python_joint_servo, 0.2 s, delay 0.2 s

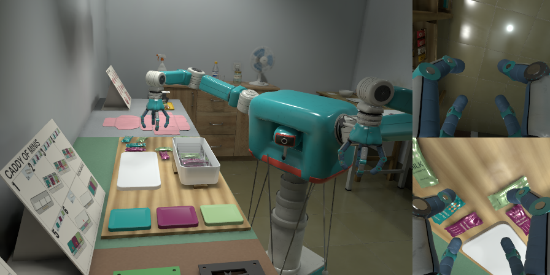R joints 90 90 -75 93 105 -92 -47, 470 -462 902, 1 0 -100, 33 94 1, 82, tips 0 -48 123, 48 0 123, 0 47 123, -47 0 123. L joints 96 110 -65 116 -63 104 -116, 335 443 990, 0 0 -100, -85 -52 0, 57, tips 0 35 123, 35 0 123, 0 -35 123, -35 0 123. Torso joints 285. Base. Camera 1208 865 1323, -59 -75 -30, -80 60 5
right.servo_j([1.568, 1.576, -1.307, 1.632, 1.824, -1.604, -0.823])
right.gripper.move(0.082)
right.move_thumb(0.000, -0.048, 0.123)
right.move_index(0.048, 0.000, 0.123)
right.move_middle(0.000, 0.047, 0.123)
right.move_ring(-0.047, 0.000, 0.123)
left.servo_j([1.670, 1.916, -1.126, 2.029, -1.093, 1.812, -2.021])
left.gripper.move(0.057)
left.move_thumb(0.000, 0.035, 0.123)
left.move_index(0.035, 0.000, 0.123)
left.move_middle(0.000, -0.035, 0.123)
left.move_ring(-0.035, 0.000, 0.123)
torso.move(0.285)
base.move(0.000, 0.000, 0.000)

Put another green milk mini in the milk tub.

right.servo_j([1.428, 1.655, -1.303, 1.413, 1.806, -1.552, -1.368])
left.move_thumb(0.000, 0.034, 0.123)
left.move_middle(0.000, -0.035, 0.124)
